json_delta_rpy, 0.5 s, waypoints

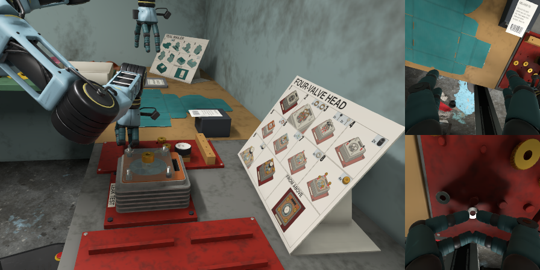R 356 -131 821, -13 2 -99, -13 -99 0, 8, tips 19 -12 109, 19 13 109, -19 6 108, -19 -6 108. L 518 135 1089, 0 0 -100, 0 -100 0, 112, tips 19 66 131, 19 -66 131, -19 -66 131, -19 66 131. Base. Camera 155 -934 1213, 47 80 -38, 87 -48 7

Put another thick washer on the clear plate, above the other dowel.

{"right": {"position": {"x": -1.7, "y": -167.7, "z": 88.0}, "rotation": {"roll": -0.4, "pitch": 0.1, "yaw": 0.4}, "grip": 0.00, "thumb": {"thumb_x": 0.0, "thumb_y": 3.3, "thumb_z": -2.0}, "index": {"index_x": 0.0, "index_y": -4.7, "index_z": -2.2}, "middle": {"middle_x": 0.0, "middle_y": -2.0, "middle_z": -1.4}, "ring": {"ring_x": 0.0, "ring_y": 1.7, "ring_z": -1.3}}, "left": {"position": {"x": -0.4, "y": -0.5, "z": 0.3}}}
